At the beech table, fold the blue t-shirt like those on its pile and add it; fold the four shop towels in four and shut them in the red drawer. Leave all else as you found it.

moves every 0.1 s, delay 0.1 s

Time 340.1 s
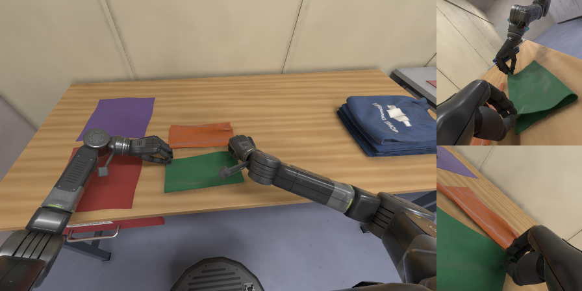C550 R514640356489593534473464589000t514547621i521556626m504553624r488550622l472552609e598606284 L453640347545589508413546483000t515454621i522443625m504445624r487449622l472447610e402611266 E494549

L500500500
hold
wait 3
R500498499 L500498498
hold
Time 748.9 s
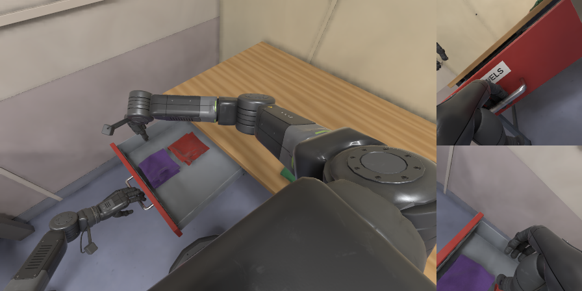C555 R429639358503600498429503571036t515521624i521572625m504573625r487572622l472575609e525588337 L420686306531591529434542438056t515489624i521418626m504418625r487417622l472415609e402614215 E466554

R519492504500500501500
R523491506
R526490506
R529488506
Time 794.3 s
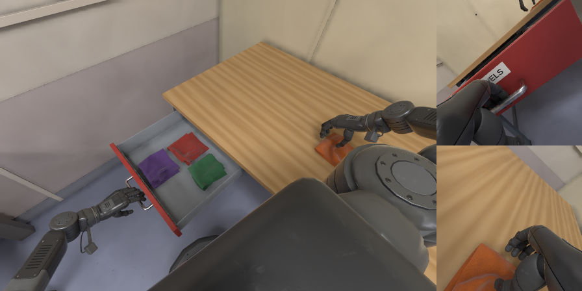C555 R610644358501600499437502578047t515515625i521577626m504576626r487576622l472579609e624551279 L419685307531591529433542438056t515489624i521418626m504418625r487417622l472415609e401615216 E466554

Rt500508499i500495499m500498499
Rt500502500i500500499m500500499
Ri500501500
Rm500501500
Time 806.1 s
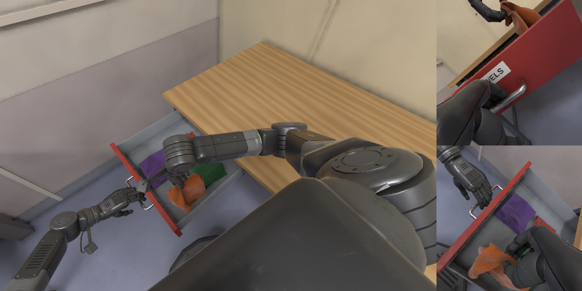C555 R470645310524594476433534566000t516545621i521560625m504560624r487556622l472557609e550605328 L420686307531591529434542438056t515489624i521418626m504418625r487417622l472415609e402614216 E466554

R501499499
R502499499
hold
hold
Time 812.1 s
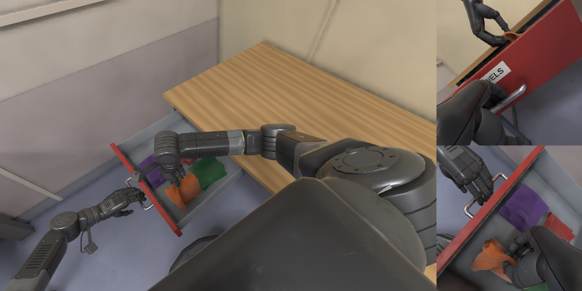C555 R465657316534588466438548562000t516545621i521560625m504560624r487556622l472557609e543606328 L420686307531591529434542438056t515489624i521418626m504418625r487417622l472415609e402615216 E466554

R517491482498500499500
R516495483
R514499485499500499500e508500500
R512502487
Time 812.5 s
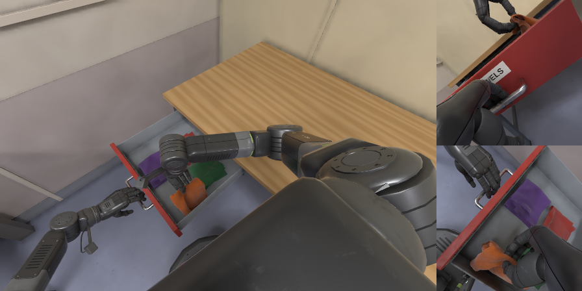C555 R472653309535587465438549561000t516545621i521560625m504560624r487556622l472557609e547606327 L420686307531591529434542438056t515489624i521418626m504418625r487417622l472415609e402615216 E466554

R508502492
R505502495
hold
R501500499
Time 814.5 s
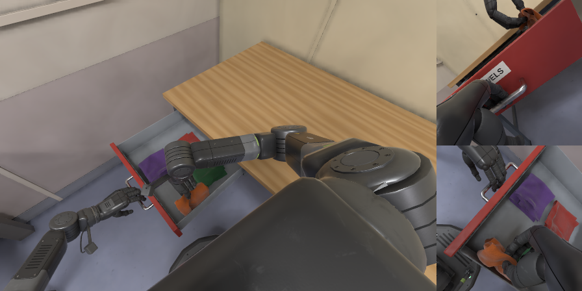C555 R475654305535587465439550561000t516545621i521560625m504560624r487556622l472557609e550606327 L420685307531591529434542438056t515489624i521418626m504418625r487417622l472415609e402614216 E466554

hold
hold
hold
hold
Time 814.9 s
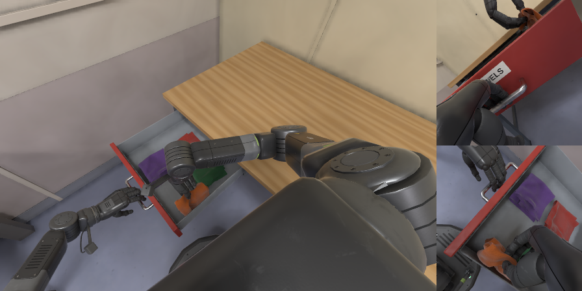C555 R475654305535587465439550561000t516545621i521560625m504560624r487556622l472557609e550606327 L420685307531591529434542438056t515489624i521418626m504418625r487417622l472415609e402614216 E466554

hold
R501501499
R502502498
R502505498
R502507498
R501509499
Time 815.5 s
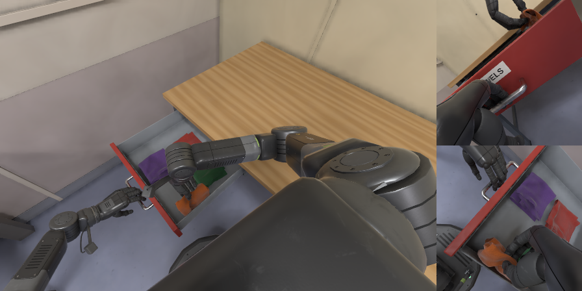C555 R476656304535587465439550561000t516545621i521560625m504560624r487556622l472557609e550607327 L420685307531591529434542438056t515489624i521418626m504418625r487417622l472415609e402614216 E466554

R499510501
R495512505
R491513509
R489511512
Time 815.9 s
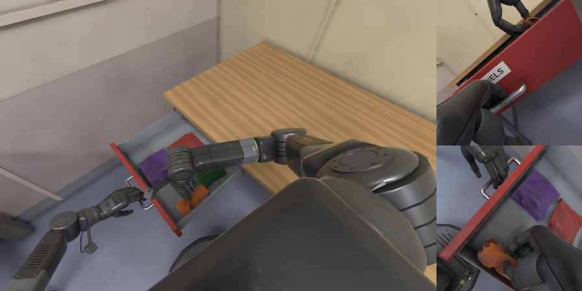C555 R475660305536586464439550561000t516545621i521560625m504560624r487556622l472557609e550608325 L420685307531591529434542438056t515489624i521418626m504418625r487417622l472415609e402614216 E466554

R488510513
R488509513
R488509513
R488509513
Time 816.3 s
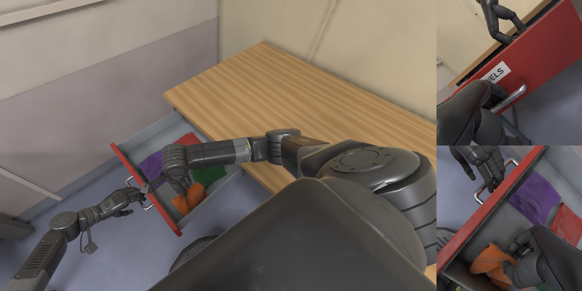C555 R470665311536586464439550561000t516545621i521560625m504560624r487556622l472557609e547608325 L420685307531591529434542438056t515489624i521418626m504418625r487417622l472415609e402614216 E466554

R489510512501500501500
R489511512
R489511512
R489511512501500501500
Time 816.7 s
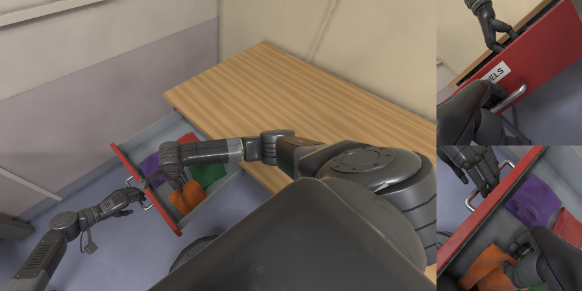C555 R465670316535587465438550561000t516545621i521560625m504560624r487556622l472557609e543609325 L420685307531591529434542438056t515489624i521418626m504418625r487417622l472415609e402614216 E466554

R490512512
R490512511501500501500
R490512511502500501500
R490511511
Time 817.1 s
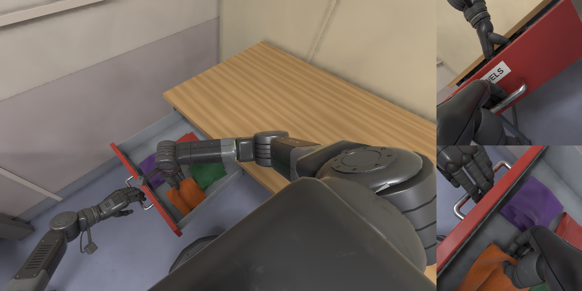C555 R461675321535587466438549562000t516545621i521560625m504560624r487556622l472557609e538609324 L420685307531591529434542438056t515489624i521418626m504418625r487417622l472415609e402614216 E466554

R490511511501500501500
R491509510
R492507509
R493505507
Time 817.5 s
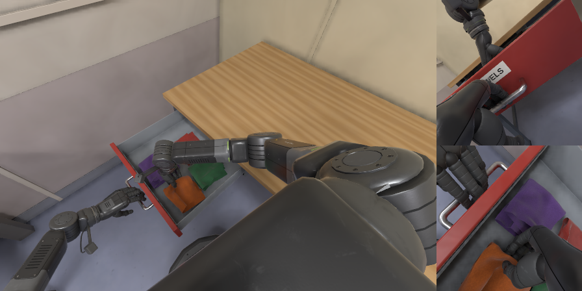C555 R457679325534588467438548562000t516545621i521560625m504560624r487556622l472557609e534610323 L420685307531591529434542438056t515489624i521418626m504418625r487417622l472415609e402614216 E466554

R494503506
R497502504
R498501502
hold
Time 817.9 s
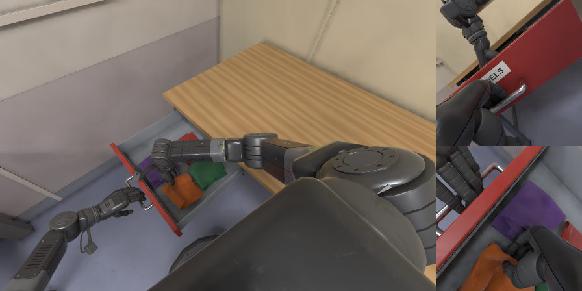C555 R454681328534588467438548562000t516545621i521560625m504560624r487556622l472557609e531609323 L420685307531591529434542438056t515489624i521418626m504418625r487417622l472415609e402614216 E466554

hold
R501499500
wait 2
R501498499
R502496498
R503492497
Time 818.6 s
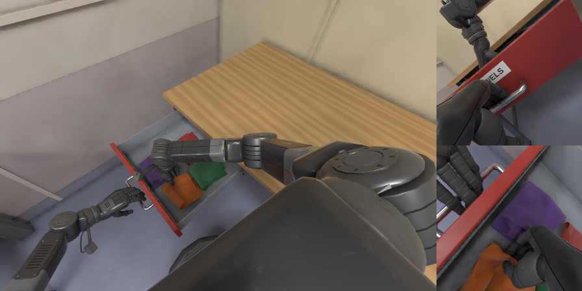C555 R454681328534588467438547562000t516545621i521560625m504560624r487556622l472557609e530609323 L420685307531591529434542438056t515489624i521418626m504418625r487417622l472415609e402614216 E466554

R504488496e505495505
R505484495
R507480494
R508476492
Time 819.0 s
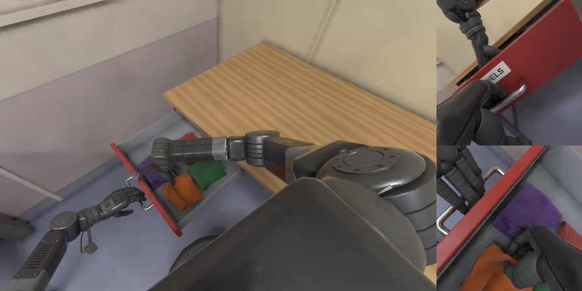C555 R455677326534588467438547562000t516545621i521560625m504560624r487556622l472557609e532608324 L420686307531591529434542438056t515489624i521418626m504418625r487417622l472415609e402615216 E466554

R509472491
R510469490
R511467489500500500500
R511467489
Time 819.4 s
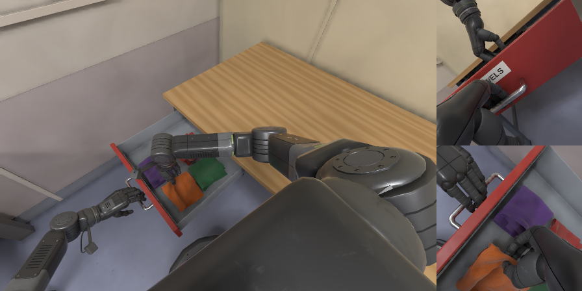C555 R458667323533588467438547563000t516545621i521560625m504560624r487556622l472557609e537607327 L420686307531591529434542438056t515489624i521418626m504418625r487417622l472415609e402615216 E466554

R511466489
R511466488500500500500
R511467488
R512469487500500500500e506492508
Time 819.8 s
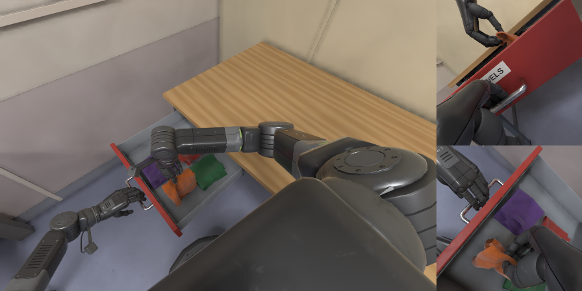C555 R463653318533589468437546563000t516545621i521560625m504560624r487556622l472557609e541604329 L420686307531591529434542438056t515489624i521418626m504418625r487417622l472415609e402615216 E466554

R513470486
R515470485500499500500
R515470483500499501500
R517471482501500501500e505491506
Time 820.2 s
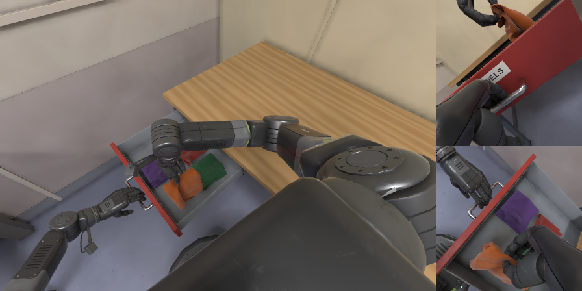C555 R468641313532589468437545563000t516545621i521560625m504560624r487556622l472557609e543601332 L420685307531591529434542438056t515489624i521418626m504418625r487417622l472415609e402614216 E466554

R519472480e505484512
R520477479e505478515
R521485478e506477515
R524492474e508482510
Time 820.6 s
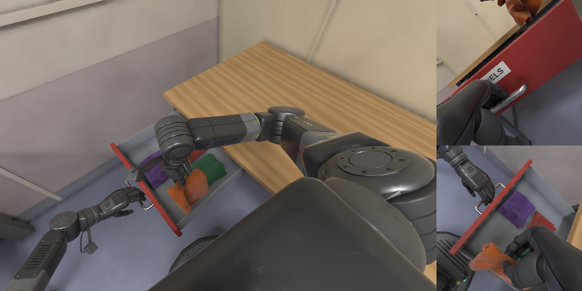C555 R475630305531590469436544564000t516545621i521560625m504560624r487556622l472557609e546595336 L420685307531591529434542438056t515489624i521418626m504418625r487417622l472415609e402614216 E466554

R526498472e509488507
R523501475e507491505
R517504482e505497502
R511509489e506503498
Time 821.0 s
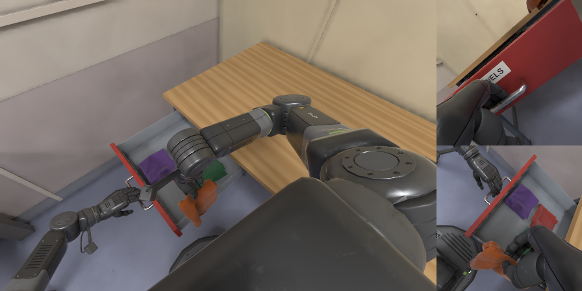C555 R484629295531590469436544564000t516545621i521560625m504560624r487556622l472557609e549590339 L420686307531591529434542438056t515489624i521418626m504418625r487417622l472415609e402614216 E466554

R506515493e507507495
R503518496e507507495
R502517498
R501513499
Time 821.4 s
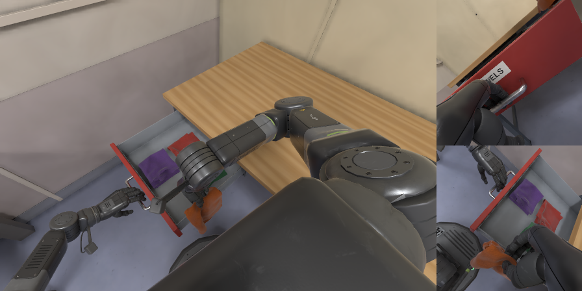C555 R487635292532590469437544563000t516545621i521560625m504560624r487556622l472557609e551592338 L420686307531591529433542438056t515489624i521418626m504418625r487417622l472415609e402615216 E466554

R500508500
R500503500
hold
hold
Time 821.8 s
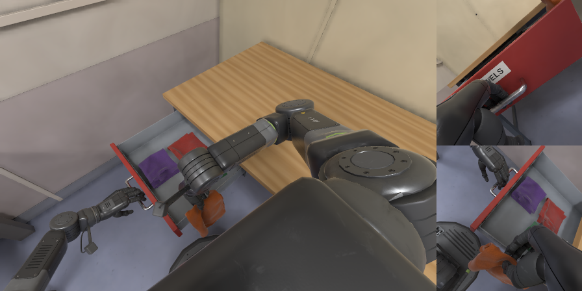C555 R487639292532590469436544563000t516545621i521560625m504560624r487556622l472557609e552593337 L420686307531591529434542438056t515489624i521418626m504418625r487417622l472415609e402615216 E466554

hold
hold
hold
hold
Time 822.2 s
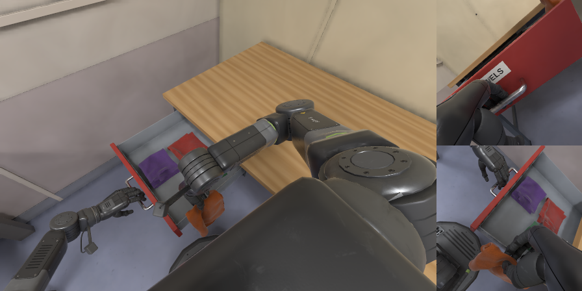C555 R488639292532590469436544563000t516545621i521560625m504560624r487556622l472557609e552593337 L420686307531591529434542438056t515489624i521418626m504418625r487417622l472415609e402615216 E466554

hold
hold
hold
hold
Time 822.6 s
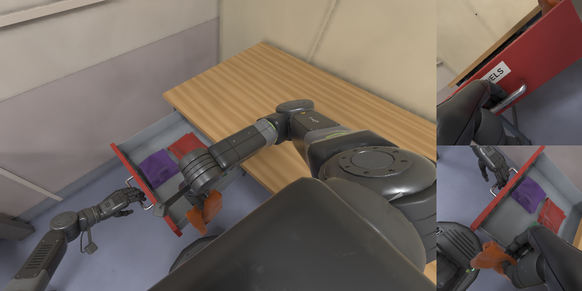C555 R488638292532590469436544563000t516545621i521560625m504560624r487556622l472557609e552593337 L420686307531591529434542438056t515489624i521418626m504418625r487417622l472415609e402615216 E466554

hold
hold
hold
hold
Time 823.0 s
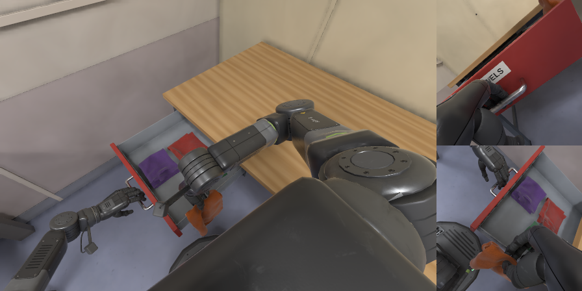C555 R488638292532590469436544563000t516545621i521560625m504560624r487556622l472557609e552593337 L420686307531591529434542438056t515489624i521418626m504418625r487417622l472415609e402615216 E466554

hold
hold
hold
hold
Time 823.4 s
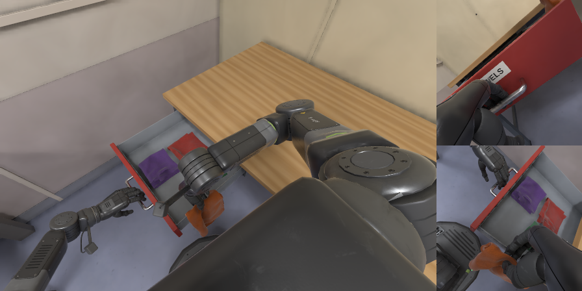C555 R488638292532590469436544563000t516545621i521560625m504560624r487556622l472557609e552593337 L420686307531591529434542438056t515489624i521418626m504418625r487417622l472415609e402615216 E466554

hold
hold
hold
hold
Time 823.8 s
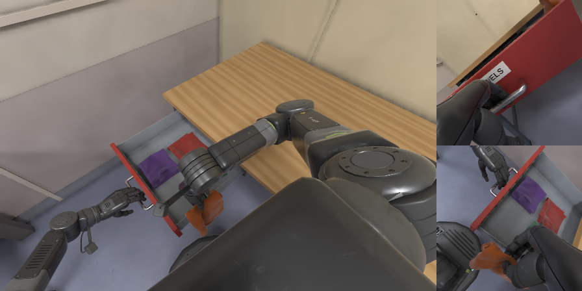C555 R488638292532590469436544563000t516545621i521560625m504560624r487556622l472557609e552593337 L420686307531591529434542438056t515489624i521418626m504418625r487417622l472415609e402615216 E466554

R500501500
R500503500
R500506500
R500508500
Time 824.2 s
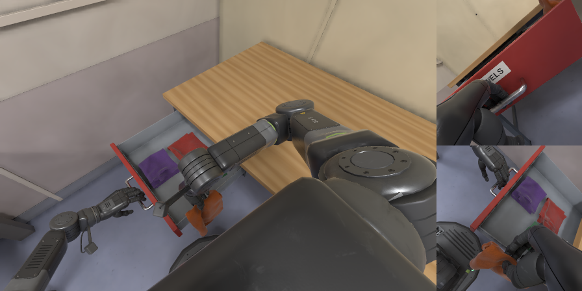C555 R487639292532590469437544563000t516545621i521560625m504560624r487556622l472557609e553593336 L420686307531591529434542438056t515489624i521418626m504418625r487417622l472415609e402615216 E466554

R500511500
R499513501
R498514503499500499500
R497515503
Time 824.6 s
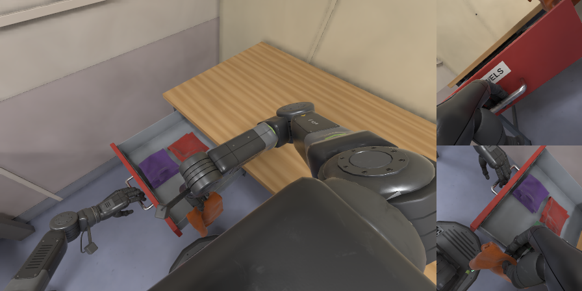C555 R487644292532590469437544563000t516545621i521560625m504560624r487556622l472557609e554595335 L420686307531591529434542438056t515489624i521418626m504418625r487417622l472415609e402615216 E466554

R494514506
R491513509
R487512514499500500500
R485511516499500499500
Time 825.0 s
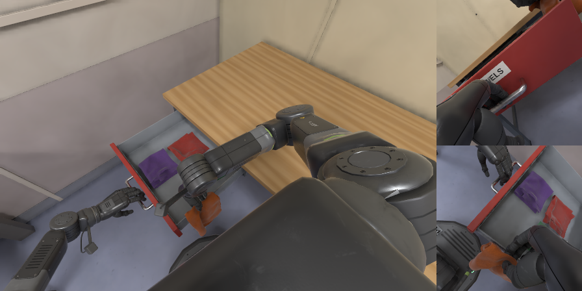C555 R485650295533589468437546563000t516545621i521560625m504560624r487556622l472557609e553596335 L420686307531591529434542438056t515489624i521418626m504418625r487417622l472415609e402615216 E466554

R484510517
R484509516
R485510516
R485510516e491498502
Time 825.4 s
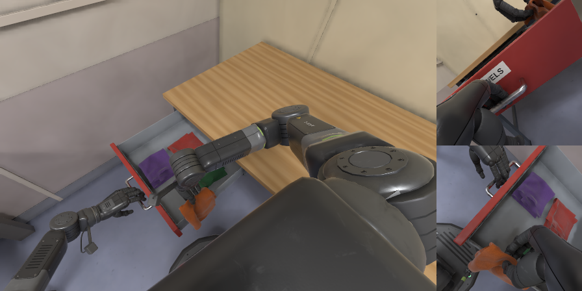C555 R479654301534588467438547562000t516545621i521560625m504560624r487556622l472557609e550596335 L420686307531591529434542438056t515489624i521418626m504418625r487417622l472415609e402615216 E466554

R486511516e491499502
R486511515e491500501
R487512514
R487513514
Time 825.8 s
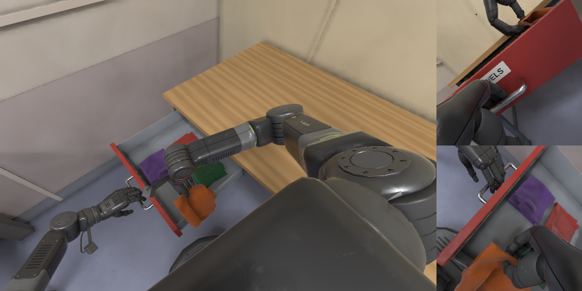C555 R473659308534588467438547562000t516545621i521560625m504560624r487556622l472557609e546596335 L420686307531591529434542438056t515489624i521418626m504418625r487417622l472415609e402614216 E466554

R488515514
R488516513
R488516513
R488516512
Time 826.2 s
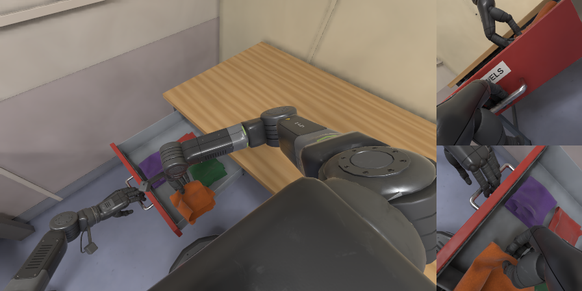C555 R468665313534588467438547562000t516545621i521560625m504560624r487556622l472557609e542598334 L420686307531591529434542438056t515489624i521418626m504418625r487417622l472415609e402614216 E466554

R489516512
R489516512
R489516512
R489515512
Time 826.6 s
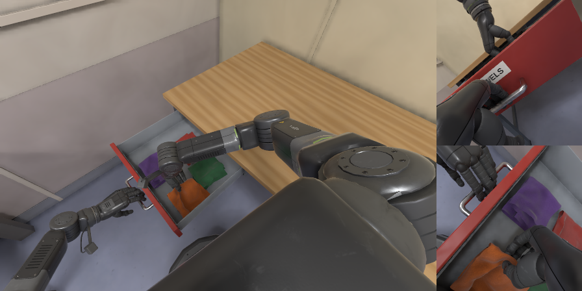C555 R463672319534588467438547562000t516545621i521560625m504560624r487556622l472557609e538600333 L420686307531591529434542438056t515489624i521418626m504418625r487417622l472415609e402614216 E466554

R489513512
R489511511
R491509510
R492507509
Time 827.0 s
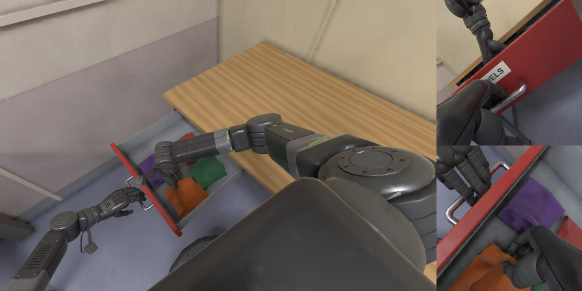C555 R458678323534588467438547562000t516545621i521560625m504560624r487556622l472557609e533601331 L420686307531591529434542438056t515489624i521418626m504418625r487417622l472415609e402614216 E466554

R494505507
R496503505
R497502503
R499501502
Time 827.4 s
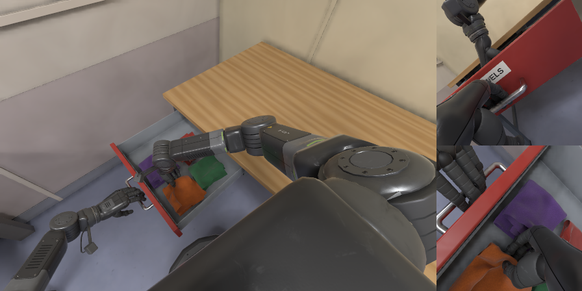C555 R455681326534588467438547562000t516545621i521560625m504560624r487556622l472557609e530602330 L420686307531591529434542438056t515489624i521418626m504418625r487417622l472415609e402614216 E466554

R500500501
hold
hold
R500498500t501510496i500489497
R499498501501500501500t501509497i500490497m500496499
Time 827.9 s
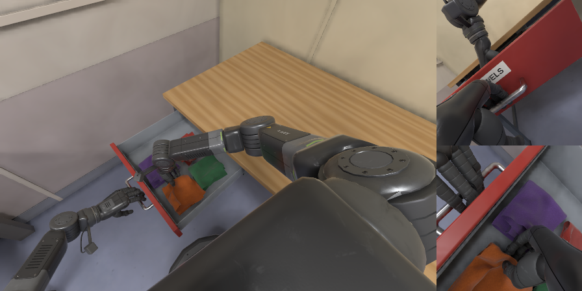C555 R455681327534588467437547562000t516545621i521560625m504560624r487556622l472557609e529602329 L420686307531591529434542438056t515489624i521418626m504418625r487417622l472415609e402615216 E466554

R498498502502500502500t501504499i500493498m500497499r500501500l500501500
R497498502502500503500t500495501i500499499m500501500r500504500l500505500
R497497503503500504500t499488503i500502500m500503501r500507500l500507500
R497496503504500505500t499488503i500503500e504497503
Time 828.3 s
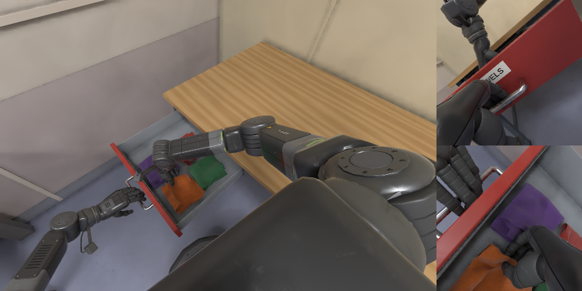C555 R453681328531590469436544563003t516541622i521559625m504560624r487558622l472560609e529602330 L420686307531591529434542438056t515489624i521418626m504418625r487417622l472415609e402614216 E466554

R499496502505500505500t499488502i500505501m500504501r500505500l501505500
R500495500506500506500t500495501
R501495499507501507500t500495500i500504500m500504500r500504500l500504500
R501492499507501507500t500499500i500502500m500502500r500502500l500502500
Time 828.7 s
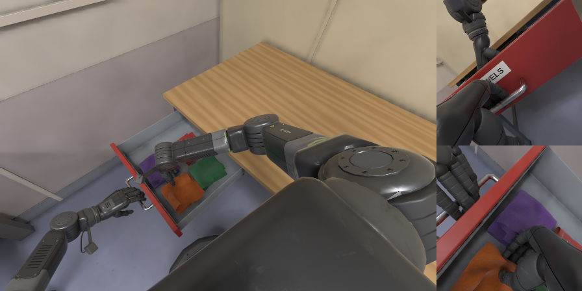C555 R452680329524594476433534566020t515529625i521564626m504564626r487564622l473566609e532601330 L420686307531591529434542438056t515489624i521418626m504418625r487417622l472415609e402615216 E466554

R502484498506500506500t500496500i500504500m500504500r500504500l500504500
R502476497505500505500t500498500i500502500m500502500r500502500l500502500
R504470497504500505500t500496500i500504500m500504500r500504500l500505500
R504467497503500504500t500498500i500501500m500501500r500501500l500502500
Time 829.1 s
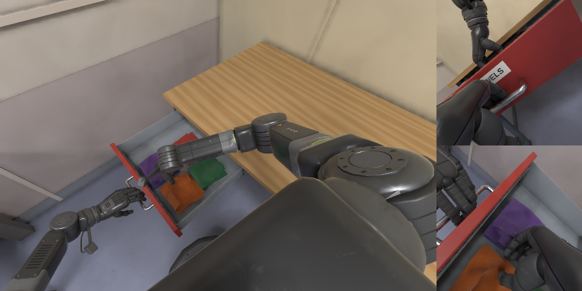C555 R452674329517597483431524569026t515526624i521567625m504568626r487568622l473570609e537601331 L420686307531591529434542438056t515489624i521418626m504418625r487417622l472415609e402615216 E466554

R506466496502500502500t500496500i500504500m500504500r500504500l500504500e509488510
R507467496t500498500i500502500m500502500r500502500l500502500
R509468495t500496500i500504500m500504500r500504500l500504500
R511470495t500498500i500502500m500502500r500502500l500502500
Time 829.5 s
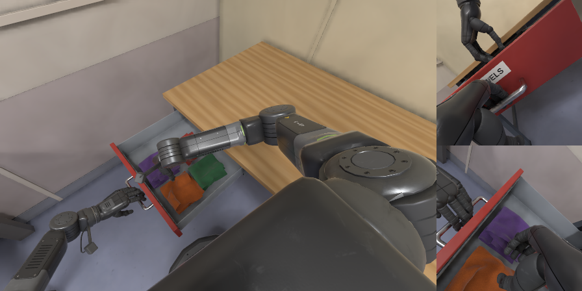C555 R455660328513598486431519570033t515523624i521571625m504571626r487572622l472574609e542597335 L420686307531591529434542438056t515489624i521418626m504418625r487417622l472415609e402614216 E466554

R513472494t500496500i500503500m500503500r500503500l500503500
R514474494t500498500
R516475493t500497500i500503500m500503500r500503500l500503500
R518477492
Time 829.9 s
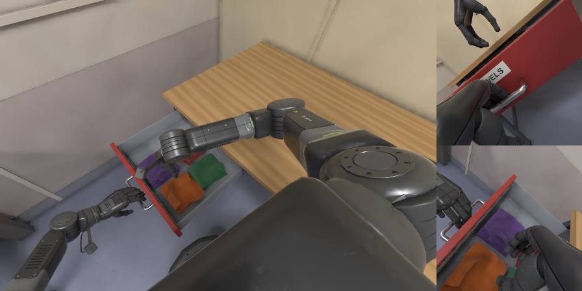C555 R460649325513598486431519570040t514520624i521574625m504574626r487575622l472577609e546593337 L420686307531591529434542438056t515489624i521418626m504418625r487417622l472415609e402614216 E466554

R520479492500500499500t501497500i500502500m500502500r500502500l500502500e514488505
R522481492499500499500
R521484492i500502500m500502500r500502500l500502500
R519487493499500499500t500498500
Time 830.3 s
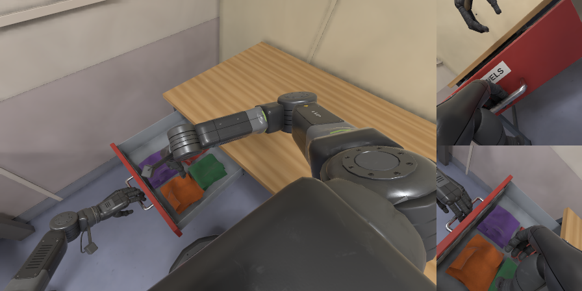C555 R468641323513598486431519570045t515517624i521576625m504577626r487577622l472579609e552589339 L420686307531591529434542438056t515489624i521418626m504418625r487417622l472415609e402615216 E466554

R516490493
R513492495
R509495497
R505497498
